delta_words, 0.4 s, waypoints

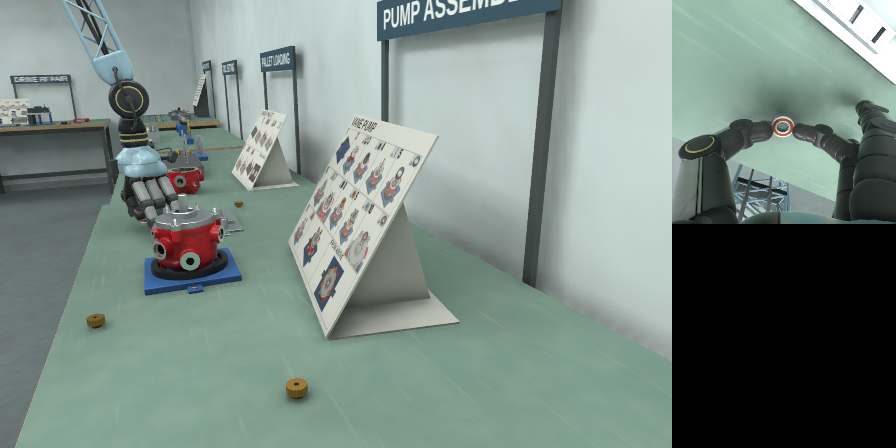R -452 312 1122, 1 100 1, 75 0 -66, 23, tips 0 -25 158, 30 101 174, 0 21 161, -30 102 173. Base. Camera 338, -1 28 96, 100 2 0

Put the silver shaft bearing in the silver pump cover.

R right 34 up 71 near 51 ccw 7 tipright 1 close 15t500508496i500495502m500488494r500495502 B500500500
